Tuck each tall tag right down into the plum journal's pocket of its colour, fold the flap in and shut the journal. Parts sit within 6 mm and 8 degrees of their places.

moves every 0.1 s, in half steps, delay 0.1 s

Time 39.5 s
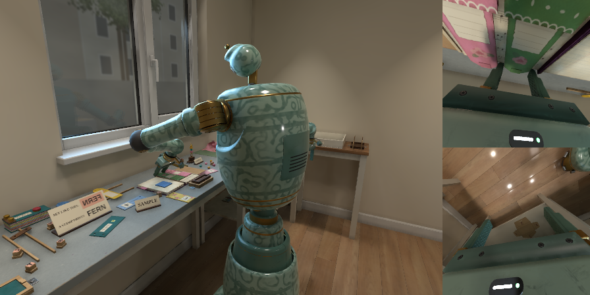C514 R645621636499600500426500433110e580575607 L414618572449581530450500414052e420553489

L500446500497500497500
L515450495493500489505
L541468483487500480500
L567492469484498473504
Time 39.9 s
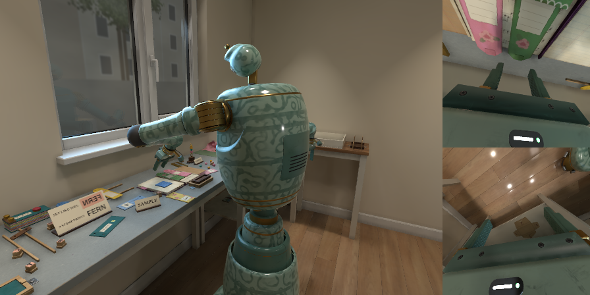C514 R645621636499600500426500433110e580575607 L415608572452583528450501414057e418547489

L580502464483498469500
L584504463482498467504
L586504462480500467500
L586504462480500467503
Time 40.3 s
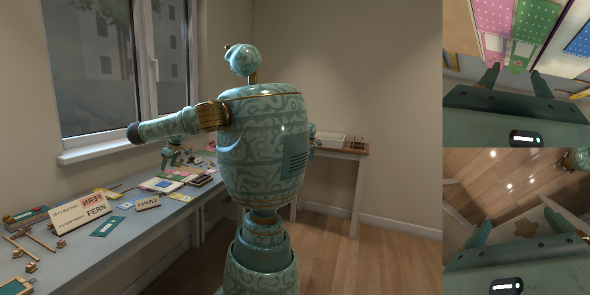C514 R645621636499600500426500433110e580575607 L430608565471594517451501413065e418545489

L585504460480498467500
L581506461483498469500
L567520469487500476500
L550538476490500484500
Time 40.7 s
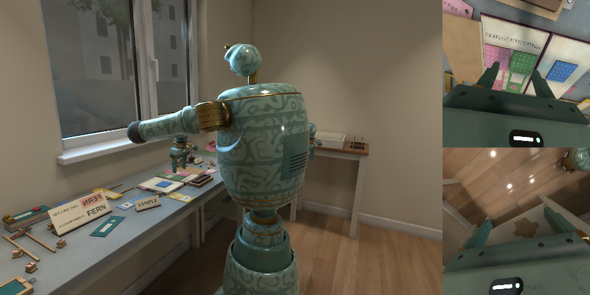C514 R645621636499600500426500433110e580575607 L448609557492600505451500413068e418544490

L529546485494498491500
L509540496
L495524503
L483508508
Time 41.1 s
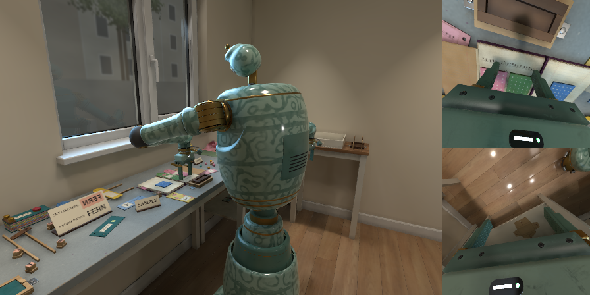C514 R645621636499600500426500433110e580575607 L454617554500600500452500412068e420549491

L474502514502502500500
L467500518502504500500
L465500518
L467500520500502500500
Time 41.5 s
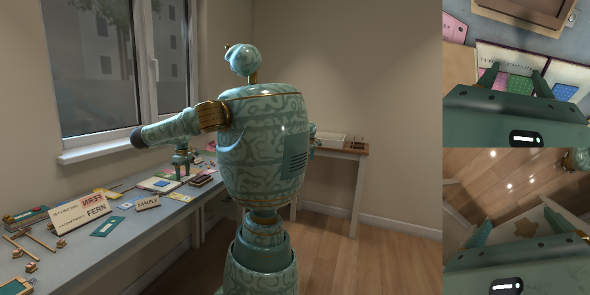C514 R645621636499600500426500433110e580575607 L450618556500600500451500413068e420550491

L469500519500502500500
L471500517500504502500
L480500511
L493500504
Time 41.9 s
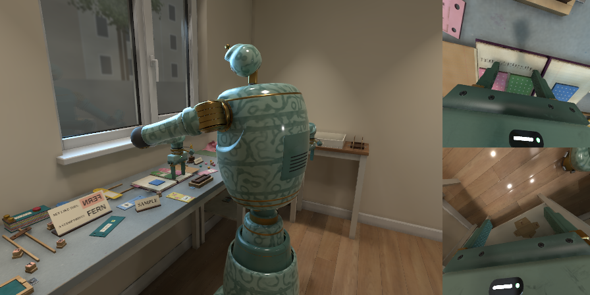C514 R645621636499600500426500433110e580575607 L443618560500600500449500414068e421550492

hold
L500500500
L500496500
L503474497
L501450494
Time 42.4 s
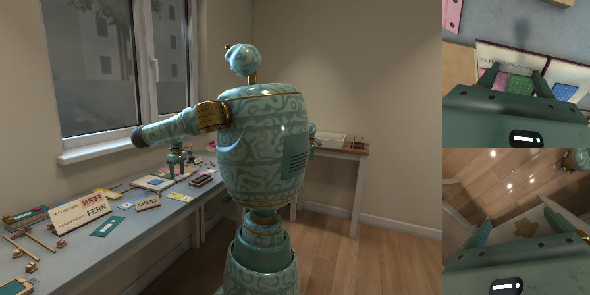C514 R645621636499600500426500433110e580575607 L442618561500600500449500414068e421550493

L477448481503500503500
L447464465506498509500
L424482452507498513500
L412492444507500515500
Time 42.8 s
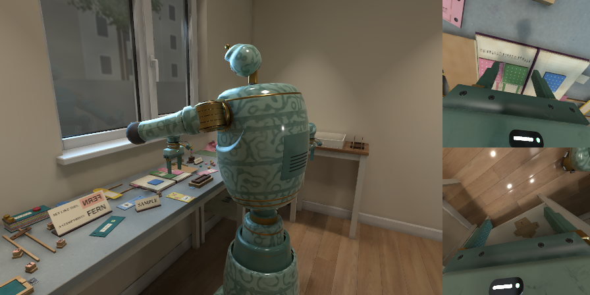C514 R645622636499600500426500433110e580575607 L437609557497600502449500414068e417544487

L407498441508500517500
L407498441510498516500
L405498441510498516500
L404498439510498516500
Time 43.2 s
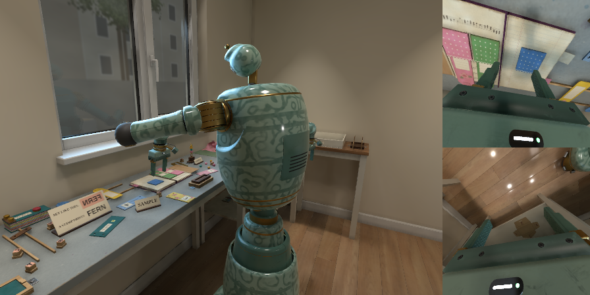C514 R645621636499600500426500433110e580575607 L421608547487599507449500414068e414542469

L406498439508500517500
L404498439508500519500
L405496441510498518500
L407496441510498516500
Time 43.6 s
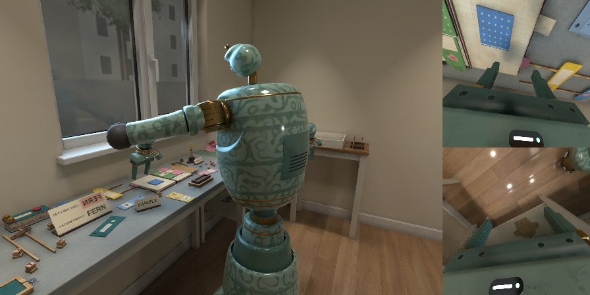C514 R645621636499600500426500433110e580575607 L398608533474595515450500413068e414541453

L407496441510498516500
L407498441510498516500
L407496441510498516500
L409496441508500517500
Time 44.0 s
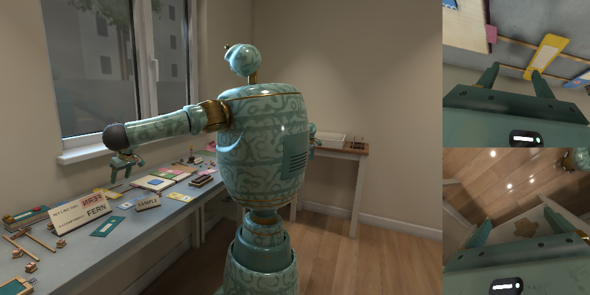C514 R645621636499600500426500433110e580575607 L378607520463590521451500413068e417539441

L410498436507500515500
L415498433507498513500
L419500430507498511500
L422502427504500509500
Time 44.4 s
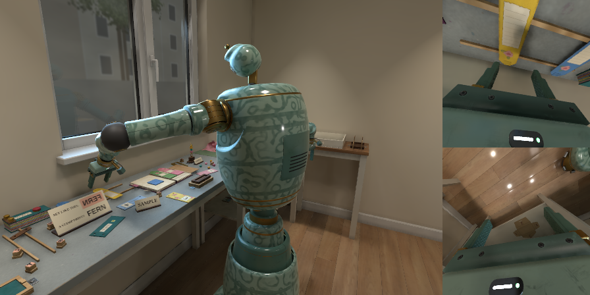C514 R645621636499600500426500433110e580575607 L359607507454585526451500413068e420537433

L426506424504500507500e504490489
L428512426
L434524433503500503500
L445534445
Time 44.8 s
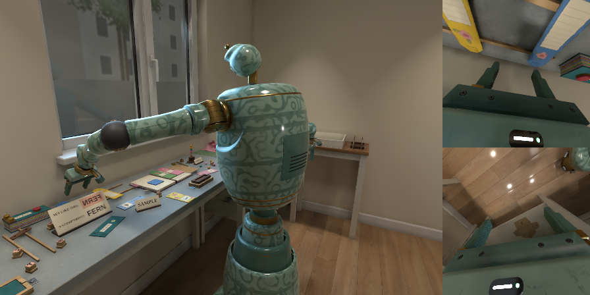C514 R645621636499600500426500433110e580575607 L342609491450582528451500413068e421536431

L466524467
hold
hold
hold
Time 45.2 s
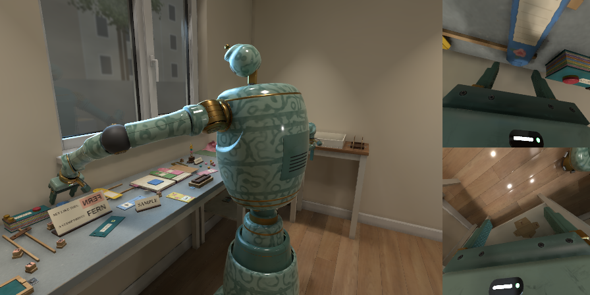C514 R645621636499600500426500433110e580575607 L335614484450581529451501413068e420539434

L493514504498498500497
L485530507498498500494
L488532509
L495524503
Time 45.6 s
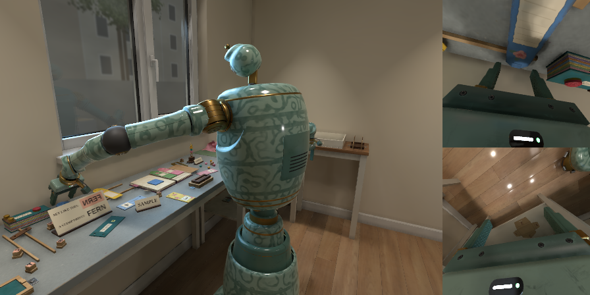C514 R645621636499600500426500433110e580575607 L333617484449582528452500412062e419541437

L500512498
L500504500
hold
L500500500500500500494
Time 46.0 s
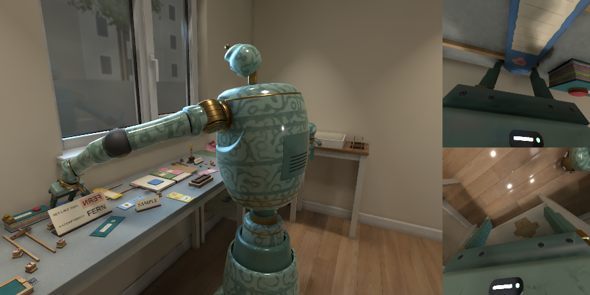C514 R645621636499600500426500433110e580575607 L332620485449582527452500412062e419543439

hold
hold
L502498500500500500490
hold
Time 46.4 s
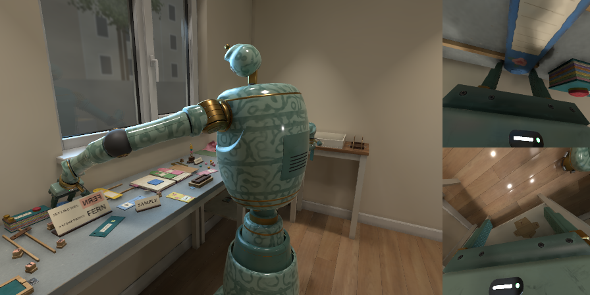C514 R645621636499600500426500433110e580575607 L332620485449582527452500412056e419543440

hold
hold
L516470496
L532444497
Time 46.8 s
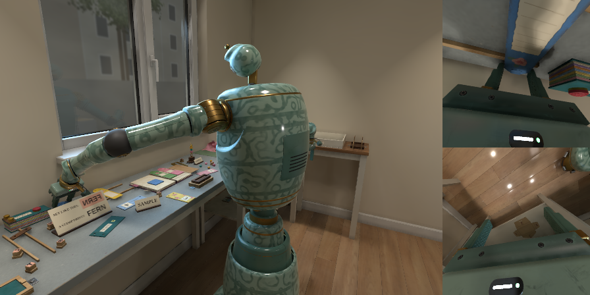C514 R645621636499600500426500433110e580575607 L333620485449582527452500412049e419543439

L544446523
L548472559500502502500
L549488583
L550494593
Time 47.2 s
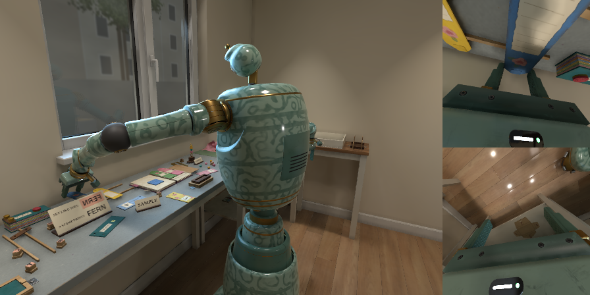C514 R645621636499600500426500433110e580575607 L342611492448581528452499413049e420537432

L550494595502502502500
L551496599
L550496595e487512542
L550496595500500502500e486512548
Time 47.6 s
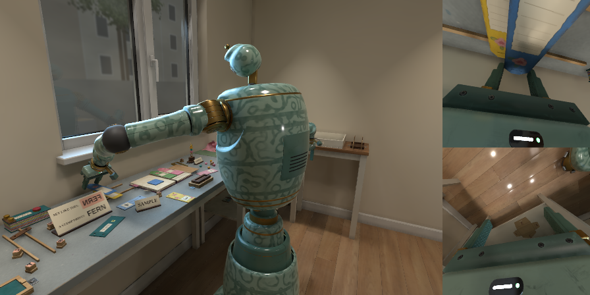C514 R645621636499600500426500433110e580575607 L352610513448580529451500413049e418540438

L550496595
L552498597500502502500
L551496597502502502500
L550496595
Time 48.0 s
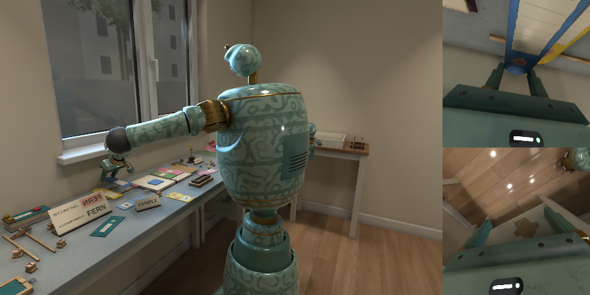C514 R645621636499600500426500433110e580575607 L363609533447579530450499413049e416543449

L548494594502502502500
L547496592e499514576
L540504585500500502500
L527514574501500504500
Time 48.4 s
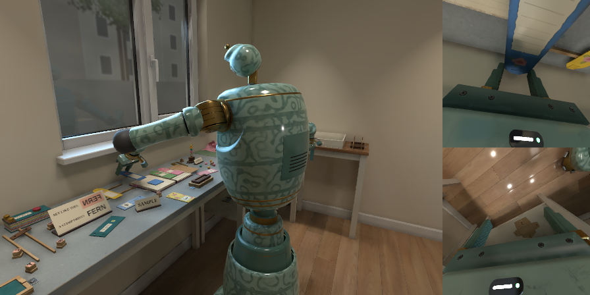C514 R645621636500600500426500433110e580575607 L373608553446578531450500414049e415547464

L511526559
L499532543503500503500
L497522523
L499508506
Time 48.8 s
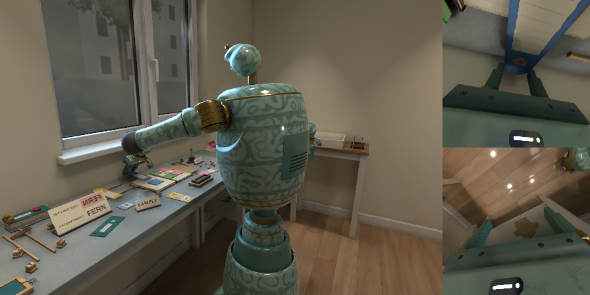C514 R645621636499600500426500433110e580575607 L375614565444577532450499413049e417552477

hold
hold
L500500498
hold
L498500498
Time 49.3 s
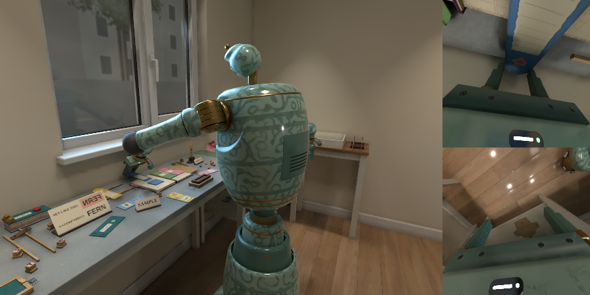C514 R645621636499600500426500433110e580575607 L375614565444576532450500414049e418553478

hold
hold
L500498498
hold
hold
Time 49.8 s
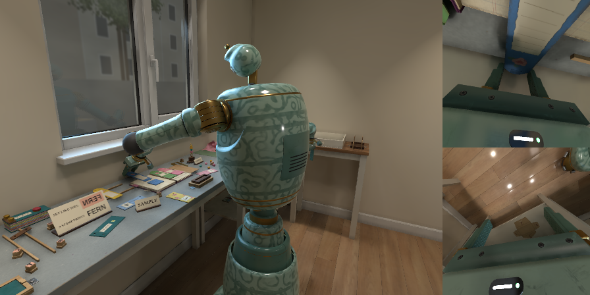C514 R645621636499600500426500433110e580575607 L374614565444576532450499414049e418553478

L511502495
L524506488500502498500
L531508483499502496500
L531508483497500495500
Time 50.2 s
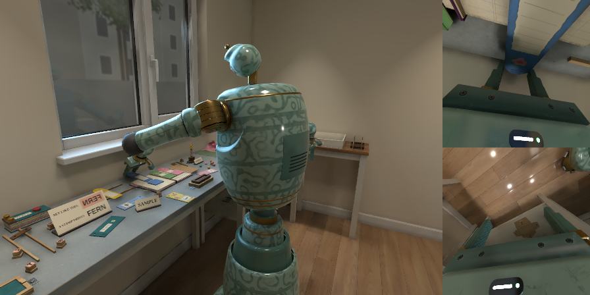C514 R645621636499600500426500433110e580575607 L376615564445577532449500414049e418553476

L534510480496500493500
L538508479496500493500
L538504477497500495500e496494482
L536502478497500497500
